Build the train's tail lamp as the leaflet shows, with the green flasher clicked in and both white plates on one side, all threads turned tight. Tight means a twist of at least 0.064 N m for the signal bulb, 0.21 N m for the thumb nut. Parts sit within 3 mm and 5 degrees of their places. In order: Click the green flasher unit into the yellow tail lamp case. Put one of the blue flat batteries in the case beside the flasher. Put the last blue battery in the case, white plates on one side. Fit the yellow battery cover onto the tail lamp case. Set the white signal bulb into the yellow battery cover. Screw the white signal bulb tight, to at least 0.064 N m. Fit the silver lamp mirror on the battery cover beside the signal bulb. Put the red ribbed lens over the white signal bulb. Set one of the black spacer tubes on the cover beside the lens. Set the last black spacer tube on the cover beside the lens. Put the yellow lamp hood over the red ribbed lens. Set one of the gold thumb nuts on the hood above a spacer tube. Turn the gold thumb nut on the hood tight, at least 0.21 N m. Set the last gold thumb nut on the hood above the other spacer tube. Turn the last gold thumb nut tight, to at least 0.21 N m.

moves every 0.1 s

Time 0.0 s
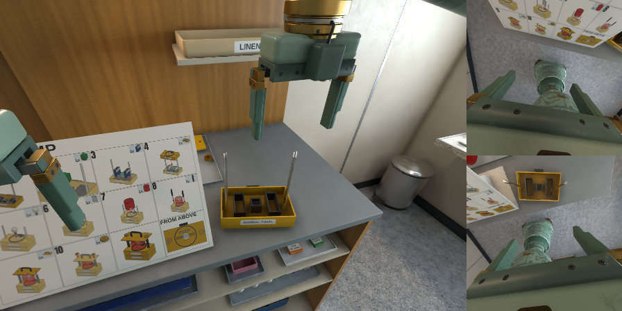C536 R523538321500600500596500528110e591504304 L442549283500600501596500528110e383503242 E483536

hold
R500497499 L500497499
R501492499e500491496 L500492499e502489495
R501485498e501482493 L501486498e504479492
R501479497501500500500e500476492 L501479497501500500500e505473491
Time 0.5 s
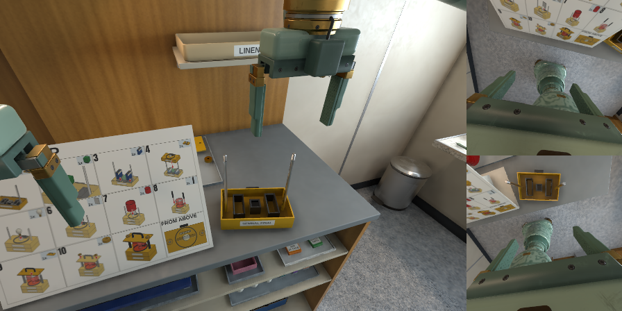C536 R523537322500600500596500528110e590504304 L441548285500600501596500528110e384503241 E483536

R500475497e499473491 L501475498e506471491
R500473499e498473491 L500473500e507471491
R500476500e499476493 L499477500e505475493
R500478500e499477494 L500478500e504476494
R500479500e499476494 L500478499e504476495
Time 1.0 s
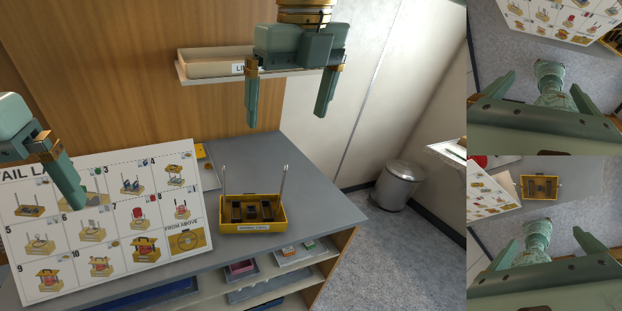C536 R522535327500600501596500528110e588502304 L440547289500600501596499528110e385500242 E483536

R500477500e499475493 L500477499e505475495
R500479500e499477494 L500479500e504477496
R500481500e500479495 L500480500e504478497
R500480500e499478495 L500480500e504478496
R500479500e499478495 L500480500e504478496
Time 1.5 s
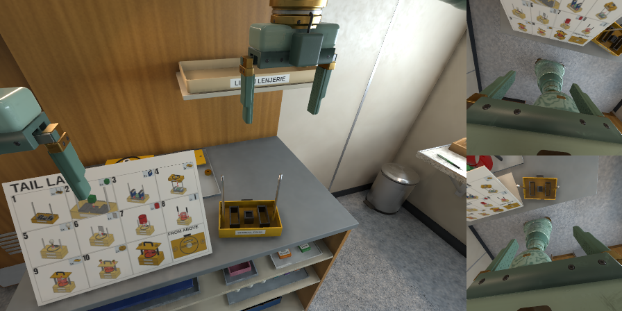C536 R521536331500600501596500528110e586501305 L439547294500600501596500528110e386499244 E483536

R500480499e499479496 L500480499e503478497
R500479500e499477495 L500478500e504476497
R500480501e499477495 L500480500e504477497
R500484501e499480497 L500484500e503480498
R500491500e500486499 L500491501e502485500
